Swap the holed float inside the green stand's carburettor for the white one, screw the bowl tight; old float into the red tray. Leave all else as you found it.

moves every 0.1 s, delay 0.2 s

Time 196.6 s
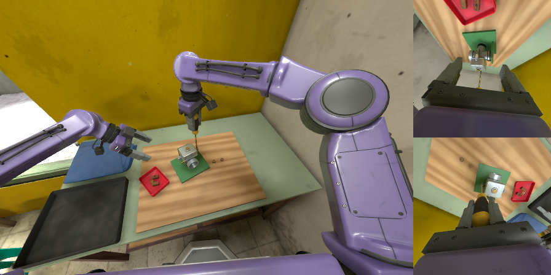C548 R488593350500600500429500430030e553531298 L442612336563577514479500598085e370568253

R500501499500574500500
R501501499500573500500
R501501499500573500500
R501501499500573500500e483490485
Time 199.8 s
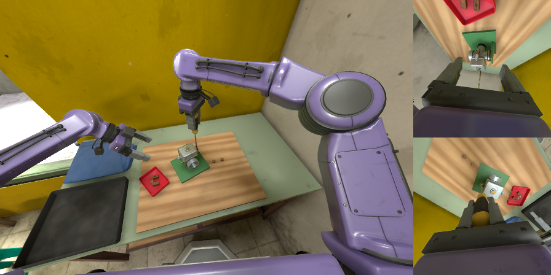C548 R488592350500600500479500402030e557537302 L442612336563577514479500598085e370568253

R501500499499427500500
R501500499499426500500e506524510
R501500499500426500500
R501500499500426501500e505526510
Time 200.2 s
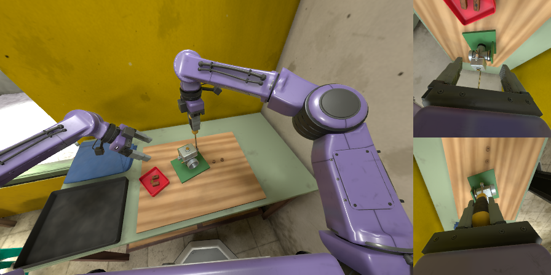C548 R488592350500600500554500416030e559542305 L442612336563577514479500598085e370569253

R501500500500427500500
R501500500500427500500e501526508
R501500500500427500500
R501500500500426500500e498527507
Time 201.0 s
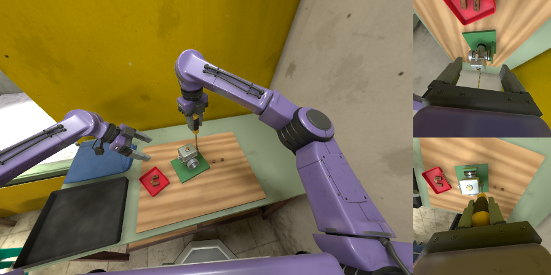C548 R489592350500600500570500572030e559560311 L442612336563577514479500598085e370568253

R500503501500452500500
R500505500
R500504499500499500500
R500503499500513500500
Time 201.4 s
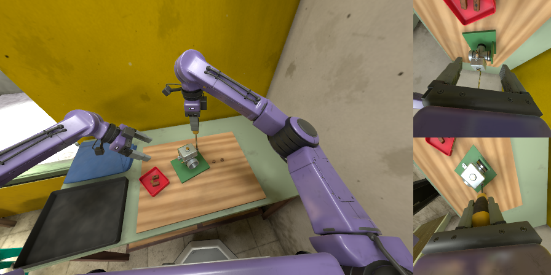C548 R489593350500600500492500600030e557568312 L442612336563577514479500598085e370569253

R500501499499534500500e504491499
R500500499499554500500
R500500499499568500500e505479498
R500500498499573499500
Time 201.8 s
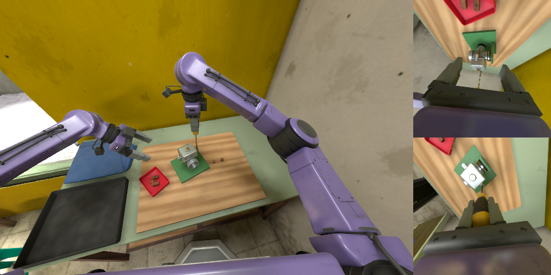C548 R489594350500600500514500599030e558566312 L442612336563577514479500598085e370569253

R500501498500574500500e505477496
R499501498500574499500
R499501499499573499500e501476493
R499500499499573499500
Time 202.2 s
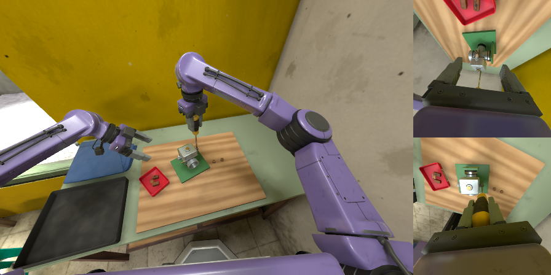C548 R489594350500600500579500561030e560559311 L442612336563577514479500598085e370568253

R499501500499573500500e498477493
R499501499499574500500
R499501500499574500500e495479492
R499500500499574500500
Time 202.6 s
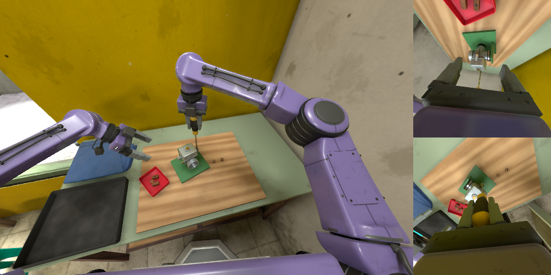C548 R488594350500600501594500466030e560548308 L442612336563577514479500598085e370568253

R499501500499573500500
R500501500499573500500e492479489
R500501500499573500500
R500501500499573500500e491483489
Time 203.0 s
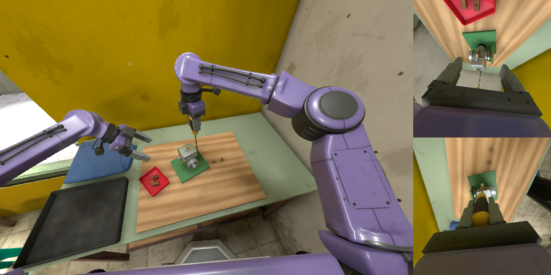C548 R488594350500600501532500405030e558540304 L442612336563577514479500598085e370569253

R500501500499573500500
R500501500499573500500
R500501500499574500500e488483487
R500501499499574500500
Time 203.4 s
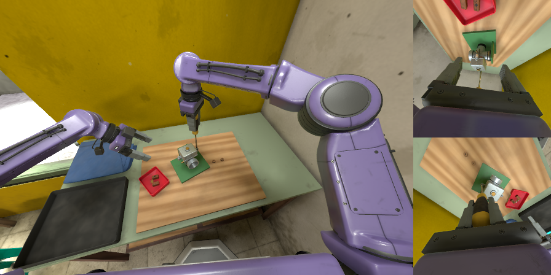C548 R488594350500600500446500416030e554533299 L442612336563577514479500598085e370568253

R500501499500574500500
R500501499500573500500e485486485
R500501499500573500500
R501501499499573500500
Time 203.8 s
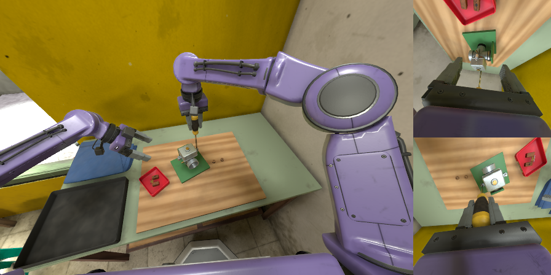C548 R488594350500600500402500479030e551529295 L442612336563577514479500598085e370569253

R501501500500573500500
R501501499500573500500e482491485
R501501498500573499500
R501500498500569499500
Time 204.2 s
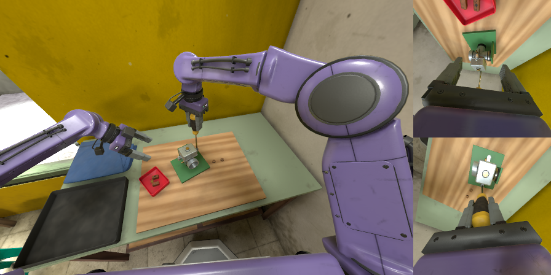C548 R489594350500600500430500572030e543523288 L442612336563577514479500598085e370568253

R500500499500549500500
hold
R500500499500507499500
hold
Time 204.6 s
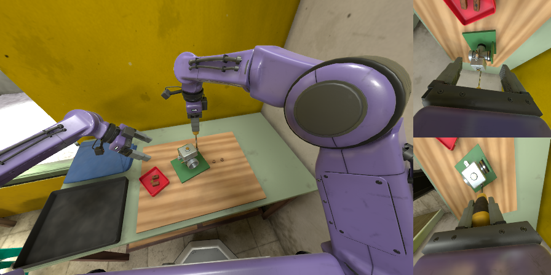C548 R489594350500600500497500600030e538521284 L442612336563577514479500598085e370568253

hold
R501498500499494500500
R501495500499485500500
R501495500499465500500e513503509
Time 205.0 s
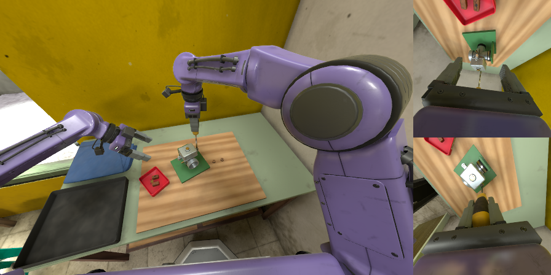C548 R489594350500600500500500600030e538521284 L442612336563577514479500598085e370568253

R500496500500446500500e518504513
R500498501500432501500
R499499501500427501500
R499500501500427500500
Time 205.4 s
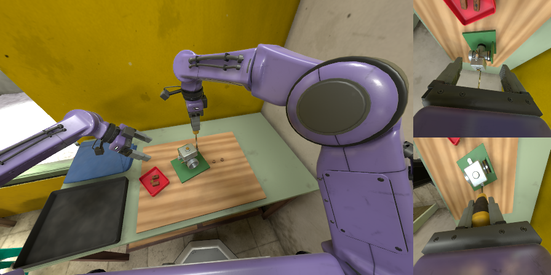C548 R489592350500600500465501594030e541522286 L442612336563577514479500598085e370568253

R499500500500427500500e518513516
R499499500500427500500
R499499500500427500500
R500500500500427500500e515516516
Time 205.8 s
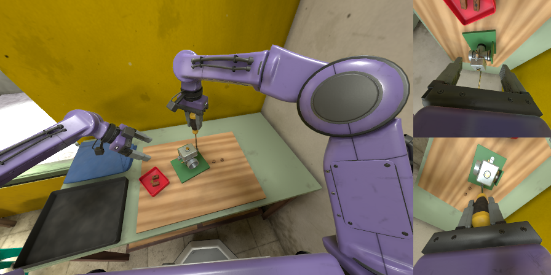C548 R488592350500600500402500521030e549527293 L442612336563577514479500598085e370569253

R500500499500426500500
R500500499499426500500
R499500499499426500500e511519514
R499500498500427500500
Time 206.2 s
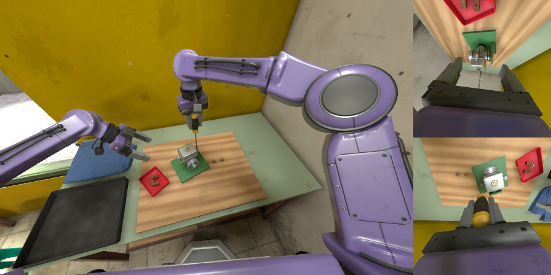C548 R488592350500600500422500437030e554532299 L442611336563577514479500598085e370568253

R500500498500427501500e512521514
R501500498500427500500
R501500499500427500500e508523513
R500500499500426500500
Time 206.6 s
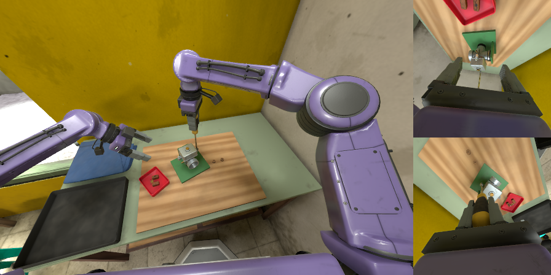C548 R488592350500600500490500401030e557537302 L442612336563577514479500598085e370568253

R500500499500426500500
R501500499500426500500e504524510
R501500499500427500500
R502500500499427500500e501527509
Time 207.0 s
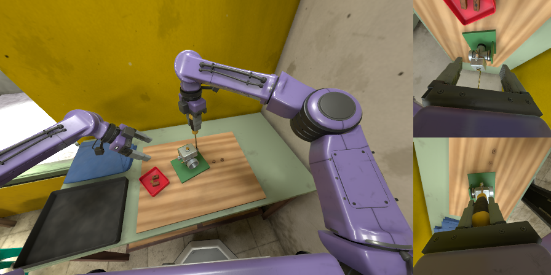C548 R488592349500600500579500439030e560547307 L442612336563577514479500598085e370569253

R501500500499427500500
R501500500500426501500
R500500500500426501500e498525506
R501500500500427501500
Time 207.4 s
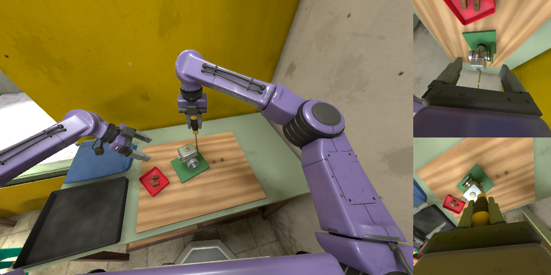C548 R489592349501600499597500523030e560556310 L442612336563577514479500598085e370568253

R501500501500427500500e492527505
R501500501500427500500e494519503
R500501501500430500500
R500503500500451500500
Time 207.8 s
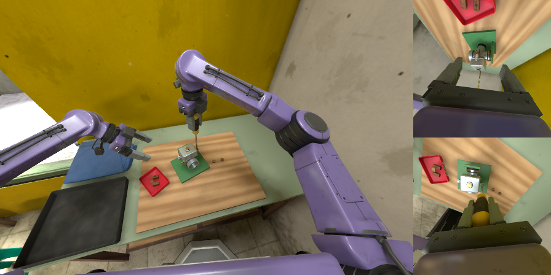C548 R489592350500600500543500590030e558565311 L442612336563577514479500598085e370568253

R500504500500476500500
R500504500500499500500
R500502500500513500500
R500502499500535500500
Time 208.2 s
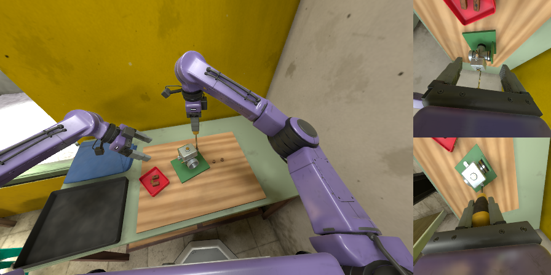C548 R489593350500600500490500599030e558568312 L442612336563577514479500598085e370568253

R500501498500555500500e507482498
R500501498500568499500
R500501499499572499500e503477496
R500501499499573500500
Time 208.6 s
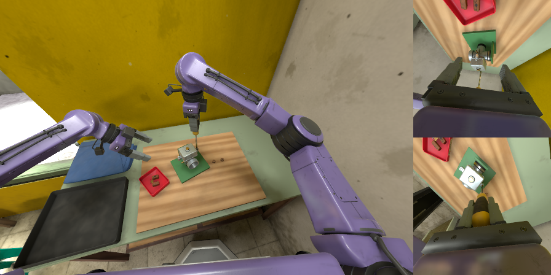C548 R489594350500600501535499594030e560562311 L442612336563577514479500598085e370569254

R500501499499574500500
R499501499499574500500e501476493
R499501499499573499500
R499501499499573499500e495478493
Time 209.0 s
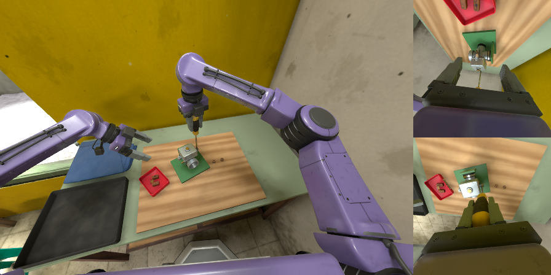C548 R489594350499600501595500532030e561553309 L442612336563577514479500598085e370569254

R499501499499573499500
R499501499499574500500
R499501500499574500500e493478490
R499501500499573500500
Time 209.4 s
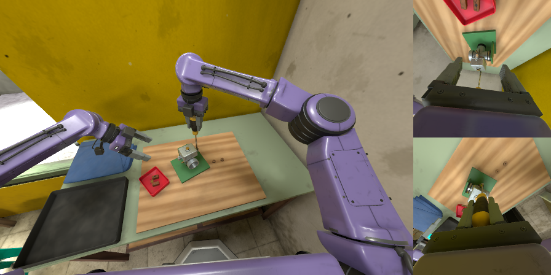C548 R488594350500600501584501446030e560545306 L442612336563577514479500598085e370568253

R499501500499573500500e491482490
R500501500499573500500
R500501500499574500500
R500501500499573500500e488482487
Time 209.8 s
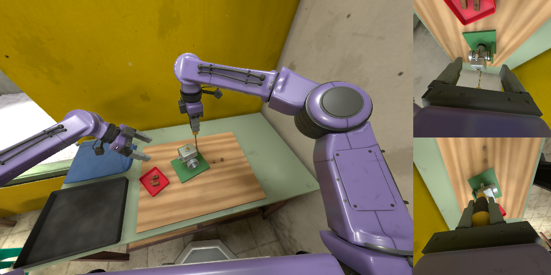C548 R488594350500600501510501401030e557537302 L442612336563577514479500598085e370569253

R500501500499573500500
R500501500499573500500
R500501500499574500500e486485486
R500501499500574500500
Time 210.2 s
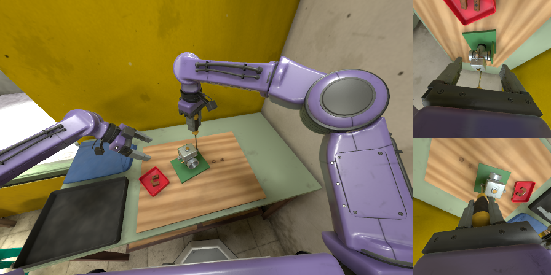C548 R488594350500600500437500422030e554532299 L442612336563577514479500598085e370568253

R500501499500573500500
R501500499500573500500e486489487
R501501499500573500500
R501501499500573500500e486492488
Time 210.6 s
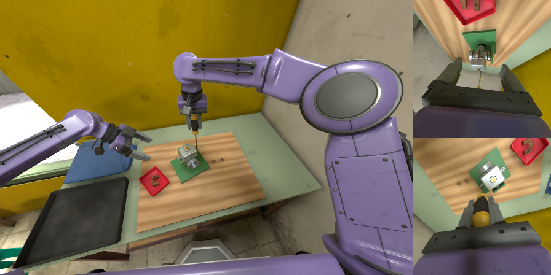C548 R488594350500600500401500512030e547526292 L442612336563577514479500598085e370568253

R501500499500573500500
R501501499500574500500
R500500499500570499500
R500500499500549499500
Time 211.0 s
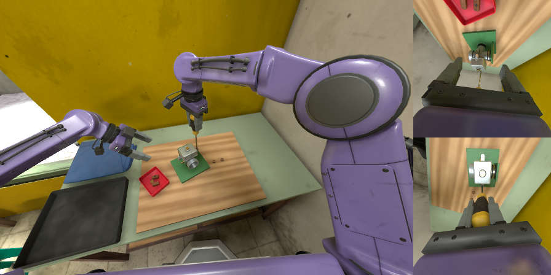C548 R489594350500600500448500585030e541522287 L442612336563577514479500598085e370568253

hold
hold
hold
hold
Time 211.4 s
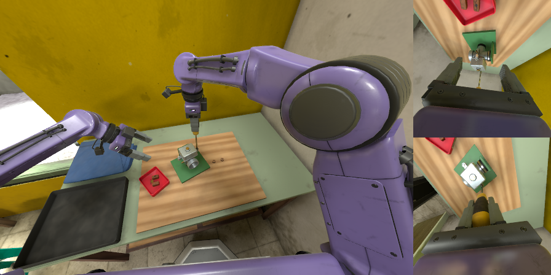C548 R489594350500600500499500600030e537521284 L442612336563577514479500598085e370568253

hold
R500498500500495500500
R501495500500486500500e507501505
R500495500499465500500e513503509
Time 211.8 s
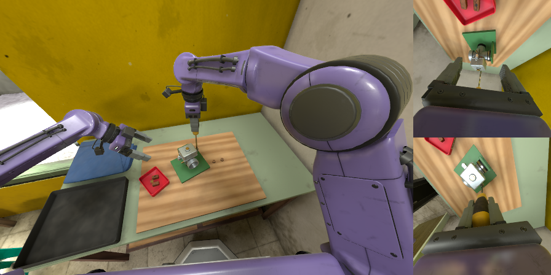C548 R489594350500600500499500600030e537522284 L442612336563577514479500598085e370568253

R500496500499446500500e518505513
R500498500500432500500e519506515
R500499501500428501500
R499499501500427501500
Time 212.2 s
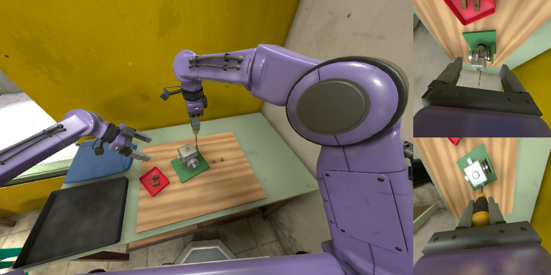C548 R489593350500600499455501589030e542523288 L442612336563577514479500598085e370568253

R499500500500427500500
R499500500500426500500e517514517
R499500500500426500500
R499500500499427500500
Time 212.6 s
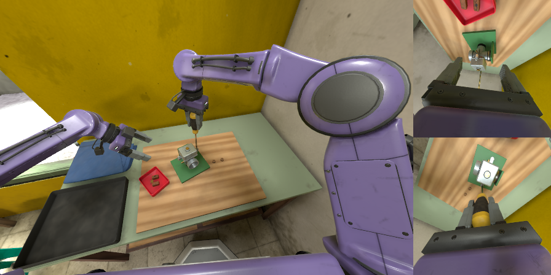C548 R488592350500600500402500522030e549526293 L442612336563577514479500598085e370568253

R500500499500427500500e514516515
R499500499500427500500
R499499498500426501500e514519515
R499499499500427500500
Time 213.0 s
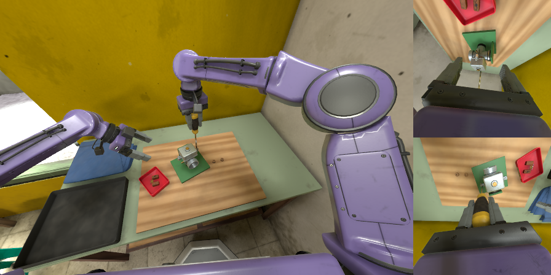C548 R488593350500600500422500437030e554532298 L442612336563577514479500598085e370568253

R500500499500427500500e511521514
R500500499500427500500
R501500498500426500500e509523513
R501500499500426500500
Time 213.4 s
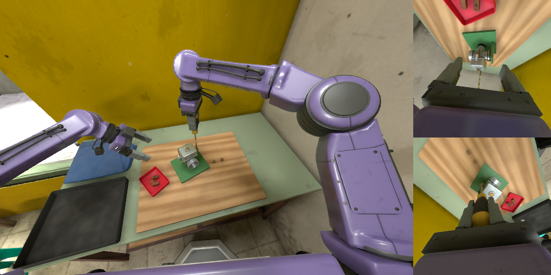C548 R488593350500600500501500400030e558539303 L442612336563577514479500598085e370568253

R501500499500426500500
R501500499500427500500e504524510
R501500499500427500500
R501500499499427500500
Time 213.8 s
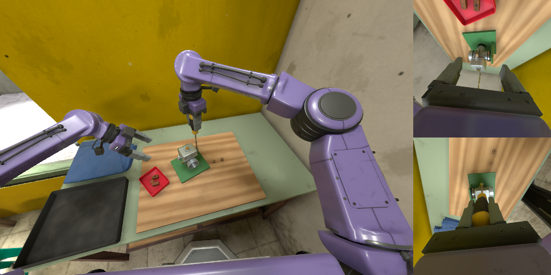C548 R488592350500600500579500439030e560547307 L442612336563577514479500598085e370568253

R501500500499426500500e500524507
R501500500500426500500
R501500500500426501500e499528507
R501500501500427501500
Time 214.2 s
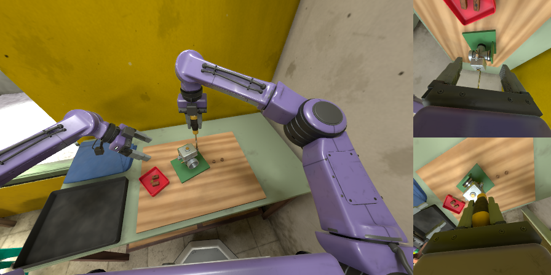C548 R488592349500600499597500523030e560555310 L442612336563577514479500598085e370568253

R501500501500427500500e493527505
R500500501500427500500
R500501501500431500500
R500503500500451500500
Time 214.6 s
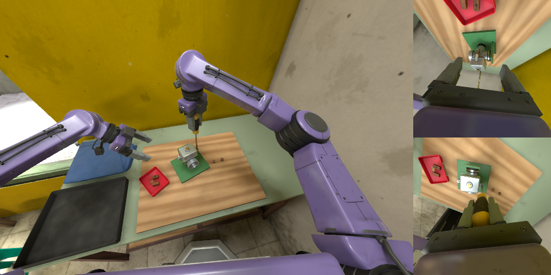C548 R489592350500600500543500590030e558565311 L442612336563577514479500598085e370568253

R500505500500476500500
R500505499500499500500e500508500
R500503499500509500500
R500501499500509500500
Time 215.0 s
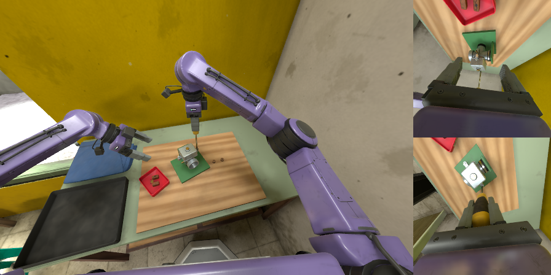C548 R489594350500600500490500600030e557569312 L442612336563577514479500598085e370569253

hold
R500501500499502500500
hold
hold
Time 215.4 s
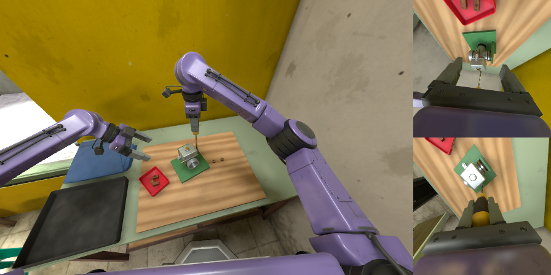C548 R489594350500600500499500600030e557569312 L442611336563577514479500598085e370568253

R500501499500525500500
R500501499500550500500
R500501499499570500500e507476498
R500501499499573500500
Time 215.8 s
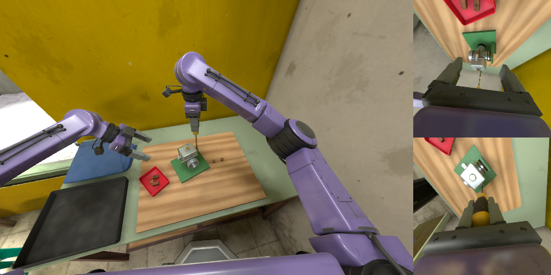C548 R489594350500600500513500599030e558566312 L442611336563577514479500598085e370568253

R500501499499574500500e505476496
R499501499499573499500
R499501499499573499500e501478494
R499501499499573499500
